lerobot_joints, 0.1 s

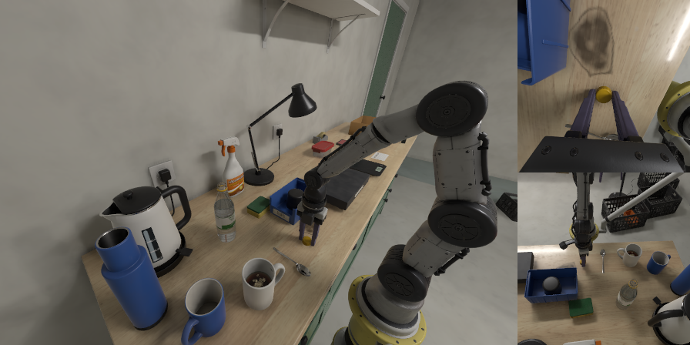R joints 5 -9 24 127 0 38 -101, 249 -21 14, 0 0 -100, -99 -12 0, 30. Camera 61 432 523, 58 -65 -48, -74 -67 0
{"j1.pos": 4.5, "j2.pos": -8.7, "j3.pos": 23.8, "j4.pos": 126.7, "j5.pos": -0.3, "j6.pos": 38.3, "j7.pos": -101.1, "grip.pos": 38}

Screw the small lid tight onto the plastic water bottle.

{"j1.pos": 4.5, "j2.pos": -9.1, "j3.pos": 23.2, "j4.pos": 126.5, "j5.pos": -0.3, "j6.pos": 39.4, "j7.pos": -101.6, "grip.pos": 0}
